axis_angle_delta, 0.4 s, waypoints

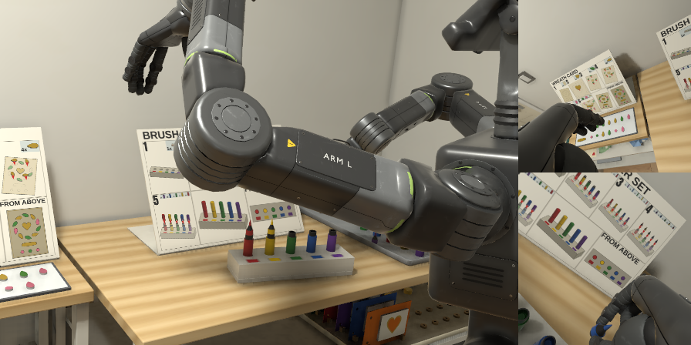R 440 -174 140, 5 -2 -100, 92 -38 5, 4, tips 16 33 124, 17 58 125, 7 45 63, -10 43 56, -22 42 51. L 499 282 417, 0 0 -100, -100 0 0, 96, tips 15 12 123, 21 -106 124, 4 -106 125, -13 -107 122, -28 -104 102. Base. Camera -176 999 543, 55 -80 -25, -81 -58 8

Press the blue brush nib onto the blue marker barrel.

right position: -1.0 4.9 -0.9; rotation: 0.19 0.23 0.95 1.8; gripper: 0.0; thumb: 0.4 1.8 -0.6; index: 0.2 -1.6 -0.7; middle: 0.0 0.0 0.1; ring: 0.0 0.1 0.0; little: 0.1 -0.1 0.1
left position: 0.0 0.1 0.0; rotation: -0.31 -0.94 -0.13 0.1
base: 0.0 0.0 0.0
